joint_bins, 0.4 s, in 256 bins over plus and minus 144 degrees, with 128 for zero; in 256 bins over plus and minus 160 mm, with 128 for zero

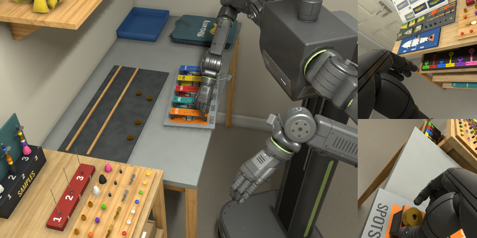R joints -19 77 -37 127 31 -23 12, 273 -241 885, 0 -1 -100, 66 76 -1, 22, tips 12 15 105, 12 63 105, 6 36 60, -8 34 53, -18 34 48. L joints 117 104 -102 136 -109 77 -137, 381 389 1193, 0 0 -100, -99 -17 0, 81, tips 13 10 103, 18 -89 104, 3 -90 105, -11 -90 102, -24 -88 86. Torso joints 862. Base. Camera 698 927 1963, -19 -72 -67, -96 27 -2

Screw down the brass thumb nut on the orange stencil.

145 125 118 121 171 113 68 58 128 132 128 128 125 128 128 128 128 128 127 130 129 127 130 128 128 128 128 128 128 128 255 128 128 128 128 128 128 128 128 128 128 128 128 128 128 128 128 128 128 128
